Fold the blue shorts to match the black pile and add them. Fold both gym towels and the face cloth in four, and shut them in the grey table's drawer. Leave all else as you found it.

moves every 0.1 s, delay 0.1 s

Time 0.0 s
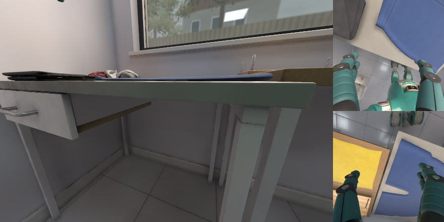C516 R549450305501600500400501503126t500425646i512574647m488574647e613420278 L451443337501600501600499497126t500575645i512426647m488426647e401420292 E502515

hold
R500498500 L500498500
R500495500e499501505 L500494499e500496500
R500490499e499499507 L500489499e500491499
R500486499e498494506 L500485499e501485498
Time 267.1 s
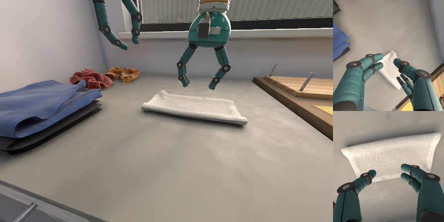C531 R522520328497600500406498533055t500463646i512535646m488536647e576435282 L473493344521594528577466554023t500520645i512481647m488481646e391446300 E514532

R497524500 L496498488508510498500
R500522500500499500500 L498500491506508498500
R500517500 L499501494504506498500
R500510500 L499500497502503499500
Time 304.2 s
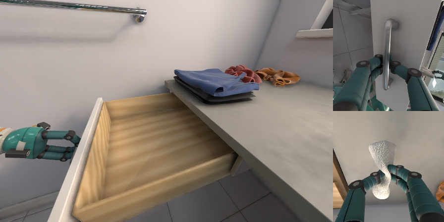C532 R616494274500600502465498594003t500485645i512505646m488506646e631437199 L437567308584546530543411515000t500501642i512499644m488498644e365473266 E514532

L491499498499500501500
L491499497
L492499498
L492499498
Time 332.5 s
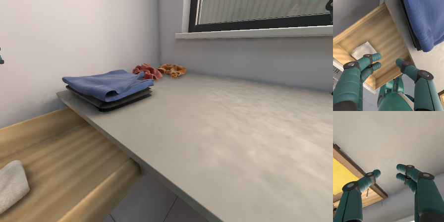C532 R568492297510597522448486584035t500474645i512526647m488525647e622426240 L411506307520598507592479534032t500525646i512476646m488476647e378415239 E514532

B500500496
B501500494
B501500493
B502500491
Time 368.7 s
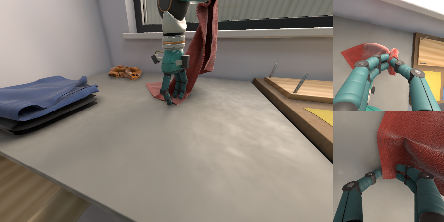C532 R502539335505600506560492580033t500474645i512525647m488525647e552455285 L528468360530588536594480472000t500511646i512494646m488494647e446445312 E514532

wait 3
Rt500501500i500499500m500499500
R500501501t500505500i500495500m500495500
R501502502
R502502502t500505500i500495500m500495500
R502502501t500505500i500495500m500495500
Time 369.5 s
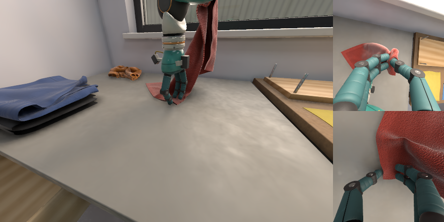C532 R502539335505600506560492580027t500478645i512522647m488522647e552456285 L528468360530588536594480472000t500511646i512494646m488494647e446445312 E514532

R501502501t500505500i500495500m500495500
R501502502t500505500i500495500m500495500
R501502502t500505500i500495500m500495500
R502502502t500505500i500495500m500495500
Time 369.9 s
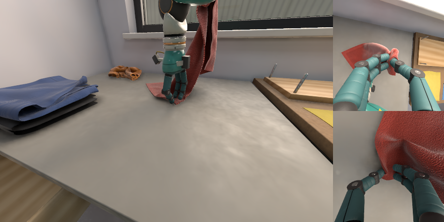C532 R503540336505600506559492580017t500483645i512517647m488517646e552456285 L528468360530588536594480472000t500511646i512494646m488494647e446445312 E514532

Rt500505500i500495500m500495500
R501501501t500505500i500495500m500495500
R501502501t500505500i500495500m500495500
R501502501t500505500i500495500m500495500
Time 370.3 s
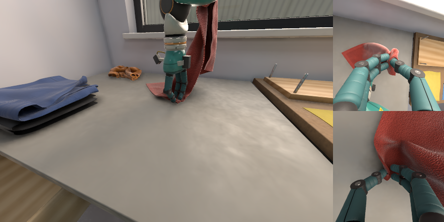C532 R504540337505600506560492580007t500488645i512512647m488512646e552456285 L528468360530588536594480472000t500511646i512494646m488494647e446445312 E514532

R501502501t500505500i500495500m500495500
R502502501t500506500i500494500m500495500
R501502501t500502499i500494500m500494500
Ri500493499m500494499
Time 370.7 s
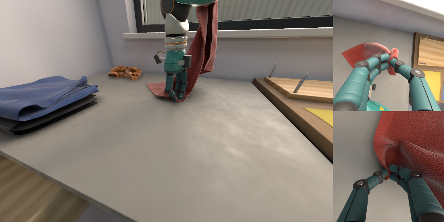C532 R504539338505600506559492580001t500490647i512508647m488509647e552457285 L528468360530588536594480472000t500511646i512494646m488494647e446445312 E514532

Ri500493499m500493499
R500502499t500507497i500495498m500496498
R500502499t500520491i500487493m500487494
Rt500531482i500479487m500479488
Rt500535477i500475484m500475485
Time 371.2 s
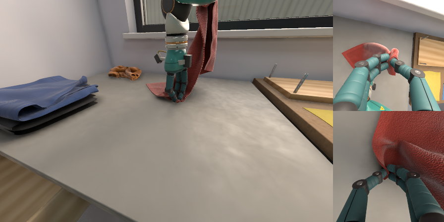C532 R504539338505600506559492580000t500489647i512504647m488506647e552457285 L528468360530588536594480472000t500511646i512494646m488494647e446445312 E514532

Rt500533478i500476485
Rm500476486
Ri500477486
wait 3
R501498496499498500500 L497500503500498499500
R503495491500496501500 L494500507499496497500
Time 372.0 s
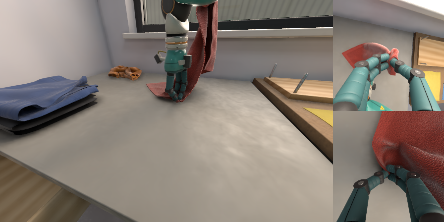C532 R504539338505600506559492580000t500493646i512503646m488505646e552457285 L528468360530588536594480472000t500511646i512494646m488494647e446445312 E514532

R505490487500494501500 L491501511498494495500
R506486484500492501500t500530480 L488501514498492494500
R508483482500488501500 L485500514498490493500
R511482481499485501500 L482501512497489493500
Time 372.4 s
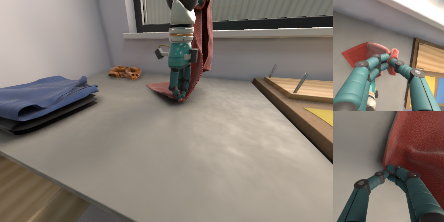C532 R506534332503600506550493586000t500494645i512502646m488504646e559452284 L524468365533587537594472482000t500511646i512494646m488494647e443446313 E514532

R512484483499483501500 L481502509497490494500
R511485485499482500500m500478487 L483501506497491495500
R511487487498482500500e516488494 L484501505497493495500
R510489488498483500500 L485502504496493496500
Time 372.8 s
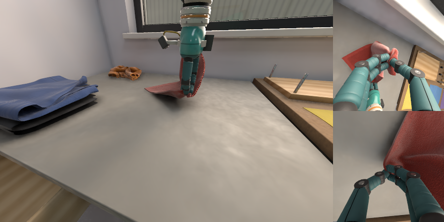C532 R511527325500600506527494596000t500495645i512502646m488503645e569446282 L516469369535586538593463497000t500511646i512494646m488494647e436448313 E514532

R510491489498483500500 L486502503496494496500
R509492490498484500500 L488502503496495497500
R506495494498490500500 L493501502498497498500
R502498498499496499500
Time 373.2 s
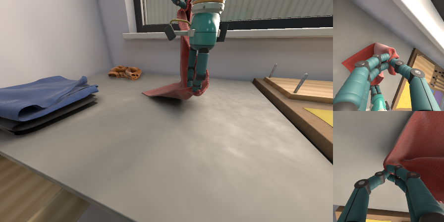C532 R515524320499600503504497600000t500495645i512502646m488503645e576443279 L511469370537586536591459507000t500511646i512494646m488494647e431450313 E514532

hold
R500500500500500500500
hold
hold
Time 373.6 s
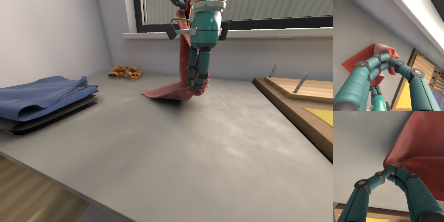C531 R521524322500600503503497600000t500495645i512502646m488503645e581443280 L516470372537586536591458506000t500511646i512494646m488494647e435450316 E514532

hold
hold
hold
hold
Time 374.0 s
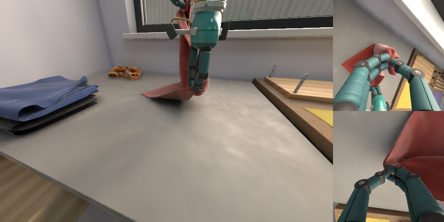C532 R516523320500600503502497600000t500495645i512502646m488503645e576443279 L511470370537586536591458507000t500511646i512494646m488494647e430450313 E514532

hold
hold
hold
hold
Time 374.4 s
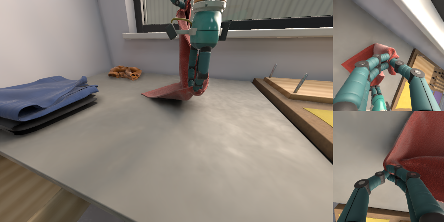C532 R516523320500600503502497600000t500495645i512502646m488503645e576443279 L511470370537586536591458507000t500511646i512494646m488494647e430450313 E514532

hold
hold
hold
R501499498500497500500 L498500500499499500500
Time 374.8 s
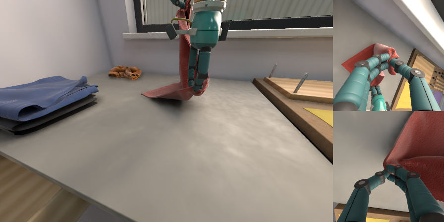C532 R516523320500600503502497600000t500495645i512502646m488503645e576443279 L511470370537586536591458507000t500511646i512494646m488494647e430450313 E514532

R503498497500494500500 L496500501498498499500
R505496496500491500500 L494500502498497499500
R506494495500489500500 L493501501497497499500
R508493493500486501500 L491501501496496498500
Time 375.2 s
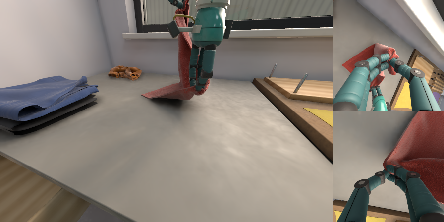C532 R517522319499600503492497600000t500495645i512502646m488503645e578443278 L509470371536586535590458511000t500511646i512494646m488494647e430450313 E514532

R510492492500483501500 L490501501496495497500
R510491491500482500500 L489501501496495497500
R510490492499483500500 L489500500495496498500
R510490492499483500500e511493493 L489500500495495498500
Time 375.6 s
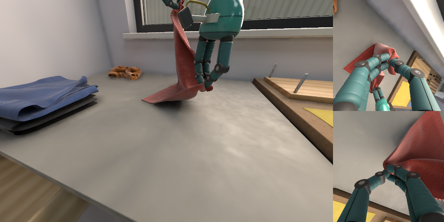C532 R521519315498600502469497595000t500495645i512502645m488503645e583441276 L504470371537587532587455519000t500510646i512494646m488494647e427451313 E514532

R510490492500482500500 L489501499495495498500
R510489492500482500500 L489501499495494498500
R510488492500482500500 L488500499494494497500
R510489492500483500500 L489501498494494497500
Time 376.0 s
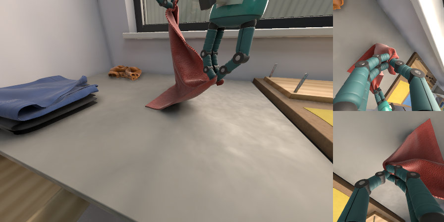C532 R525514312497600501445497584000t500496644i512502645m488503645e589439273 L500470371538588529584454529000t500510646i512494646m488494647e424451313 E514532

R509489492501483500500 L489501498494494497500
R510488492501482501500 L489501497494495498500
R510488492501482501500 L488501497494495498500
R510488493501483501500e512493489 L489501496495494497500
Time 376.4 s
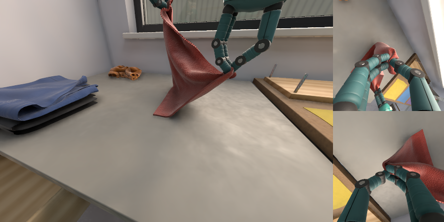C531 R535509310496600502426496567000t500496644i512502645m488502645e599438270 L500471372539589523580455539000t500510646i512494646m488493647e426452315 E514532

R510488493502483501500 L488501496495494497500
R509487493502483502500 L488500495494494498500
R509488493502483502500 L489501494494494498500
R509488494503482502500 L489501494494494497500
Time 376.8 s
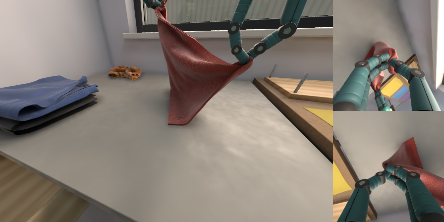C531 R539504307493600503412492546000t500496644i512502645m488502645e604436265 L495471370541589519574455550000t500510646i512494646m488493647e422453314 E514532

R509488494503483502500 L489501494494495497500
R509487494503483503500 L489500493494495498500
R509487494503483503500 L489501492494495498500
R508488494503483502500 L490501492494494497500
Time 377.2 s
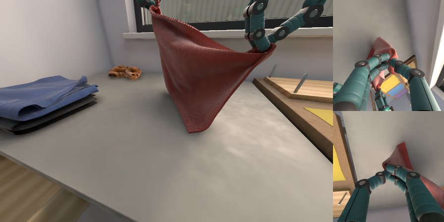C531 R542498305488599506403487522000t500497644i512501645m488502645e610435259 L491472367542589515568458559000t500510646i512494646m488493647e417454313 E514532

R507488495503483502500 L490500492494494497500
R507488495503483502500e510497488 L490500491494494498500
R508487496504483502500e509496487 L491501489494494498500
R507487497504483502500 L492500488494494498500
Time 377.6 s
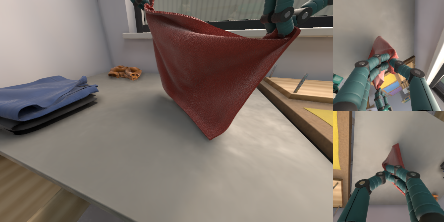C531 R546493302483598507401483496000t500497644i512501645m488502645e615435254 L486472363545589511561461569000t500510646i512494646m488493647e412455311 E514532

R507488497503483502500 L493500488494495498500
R507488498504483501500 L494500488494494499500
R506488498505483501500 L494500486493494499500
R506488498505483501500t500526482 L493500485493494499500
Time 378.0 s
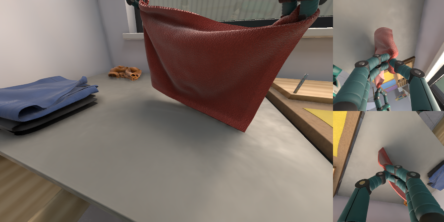C532 R543488300479597508406482470000t500497644i512501645m488502645e614435248 L478472355546589508553466577000t500510646i512494646m488493647e403455306 E514532

R506489498506483501500 L494500485494495499500
R505489498506483502500 L494500486495495499500
R505489498507484502500 L494500485494495499500
R505490499507484501500 L494500485494495500500
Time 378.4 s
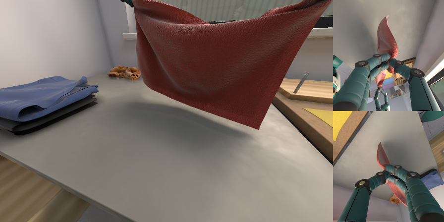C532 R546483299474596510417483446000t500497644i512501645m488502645e617435244 L475472349547588504546472584000t500510646i512494646m488493647e398456304 E514532

R505491499507484501500e505499490 L494499485494495500500
R504491500507484502500e505499490 L494500485494495500500
R504491500508485502500 L494500485494495500500
R504491500509485502500 L495499484495496500500
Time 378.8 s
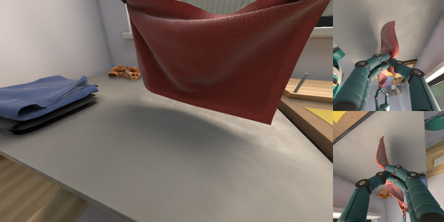C532 R547478299469594514433488427000t500498643i512501645m488501645e619435240 L473472342547588499540480589000t500509646i512494646m488493647e394455302 E514532

R504492500509484502500 L494500484495496500500
R503492500508485502500 L494500485495496500500
R503492501508485502500 L494500485495496500500
R502493502508487501500 L496499486495497500500
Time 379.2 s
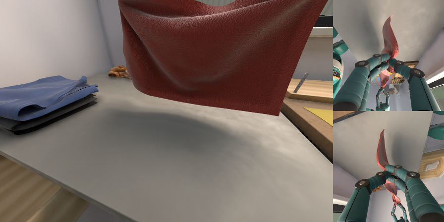C532 R549474299462591518451497413000t500498643i512501645m488501645e622437236 L470472335547588496534486593000t500509646i512494646m488493647e389455299 E514532

R502495501507489501500 L496499488496497500500
R502496501505491501500 L497500491497498501500
R501497501503494501500 L497500493497498501500
R501499501502497500500m500483490
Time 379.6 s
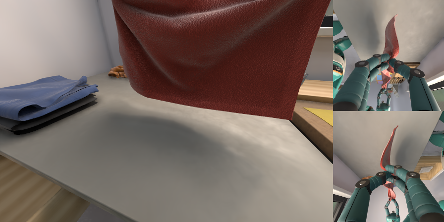C532 R550472300457588520465504406000t500499643i512501645m488499644e623438234 L469471330547588493531491595000t500509645i512494646m488493647e387454296 E514532

R500500500501499500500
hold
hold
hold
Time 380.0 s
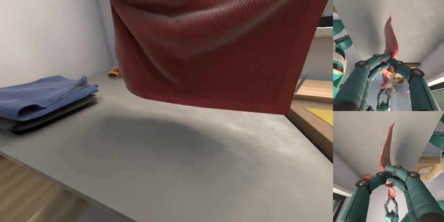C532 R550472300457588520466505406000t500499643i512501645m488499644e623438233 L468471330546588492530493595000t500509645i512494646m488493647e386454296 E514532

hold
hold
hold
hold
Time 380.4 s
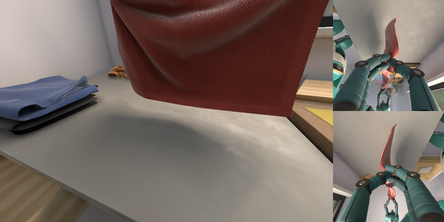C532 R550472300457588520466505406000t500499643i512501645m488499644e623438233 L468471330546588492530493595000t500509645i512494646m488493647e386454296 E514532

hold
hold
hold
hold
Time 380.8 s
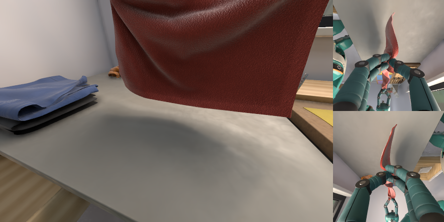C532 R550472300457588520466505406000t500499643i512501645m488499644e623438233 L468471330546588492530492595000t500509645i512494646m488493647e386454296 E514532

hold
hold
hold
hold
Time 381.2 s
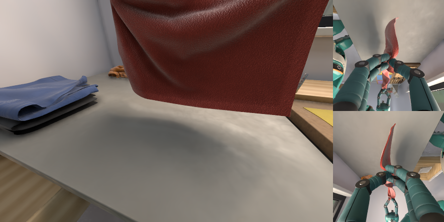C532 R550472300457588520466505406000t500499643i512501645m488499644e623438233 L468471330546588492530492595000t500509645i512494646m488493647e386454296 E514532

hold
hold
hold
hold
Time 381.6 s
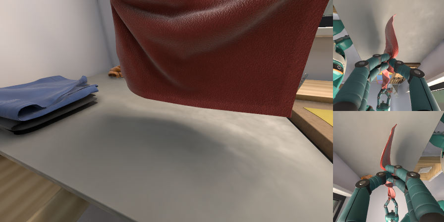C532 R550472300457588520466505406000t500499643i512501645m488499644e623438233 L468471330546588492530492595000t500509645i512494646m488493647e386454296 E514532

hold
hold
hold
hold
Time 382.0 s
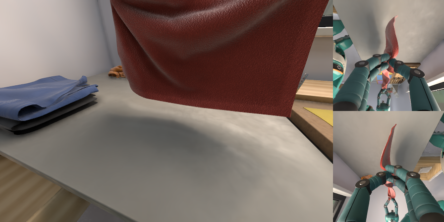C532 R550472300457588520466505406000t500499643i512501645m488499644e623438233 L468471330546588492530493595000t500509645i512494646m488493647e386454296 E514532

hold
hold
hold
hold
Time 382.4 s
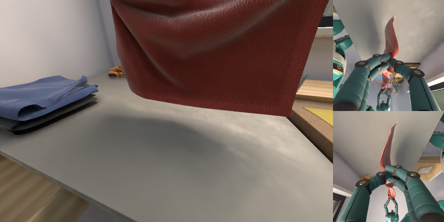C532 R550472300457588520466505406000t500499643i512501645m488499644e623438233 L468471330546588492530493595000t500509645i512494646m488493647e386454296 E514532

hold
hold
hold
Lt500469480
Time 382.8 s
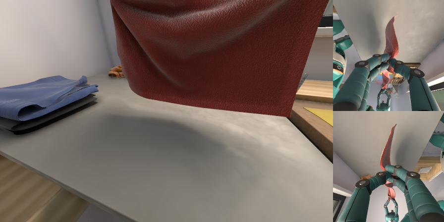C532 R550472300457588520466505406000t500499643i512501645m488499644e623438233 L468471330546588492530493595000t500509645i512494646m488493647e386454296 E514532

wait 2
R501499503 L499500503500500499500
R501499506500500501500 L498500507
R501500510499499502500 L496500511499500499500
R502500513e497500507 L495500515498500499500
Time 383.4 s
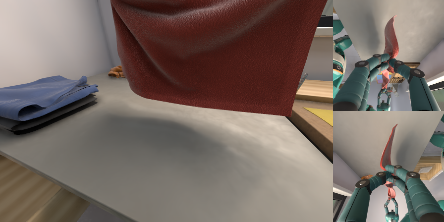C532 R550472301457588520466505406000t500499643i512501645m488499644e623438234 L468471331547588492530492595000t500509645i512494646m488493647e386454296 E514532

R504500517500500502500 L494500519498500498500
R504499519500500502500 L494500521498501498500
R504500521500499502500 L494501522
R505500521 L495501522499500499500
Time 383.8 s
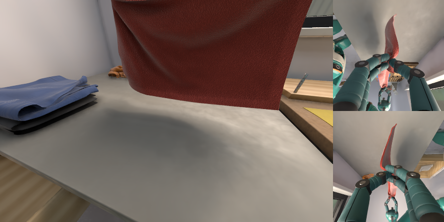C532 R551472308454587519467503406000t500499643i512501645m488499644e621439238 L465471339549586489531494595000t500509645i512494646m488493647e389455298 E514532

R506500521501500501500 L496500522500500498500
R506501521502501501500 L496501522
R507503521502501500500 L497503522501499499500
R507505521503500500500e495501509 L499505522
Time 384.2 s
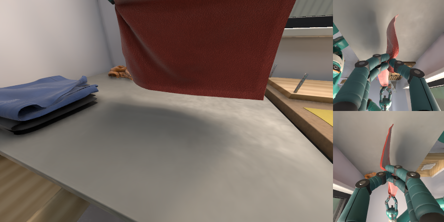C532 R553472317452585520467503406000t500499643i512501645m488499644e619441243 L464472348551585488531494595000t500509645i512494646m488493647e394456302 E514532

R508507520503500500500 L499507521502499499500
R507509519503501499500 L499509519502499499500
R506513514504502499500 L498513515503499499500
R504516509505502499500 L498516510504499498500
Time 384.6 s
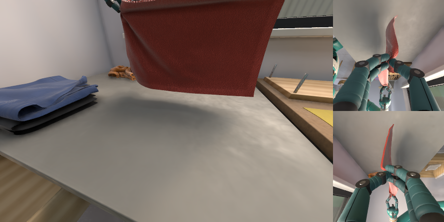C532 R556475326452585523466507406000t500499643i512501645m488499644e617443247 L464475357553584490530492595000t500509645i512494646m488494647e398457304 E514532

R502518498505501498500 L496518500504499498500
R499517489504501498500 L493517491503498499500
R497516484503501499500 L492516485503498500500
R496516482503501499500 L492516482503499500500
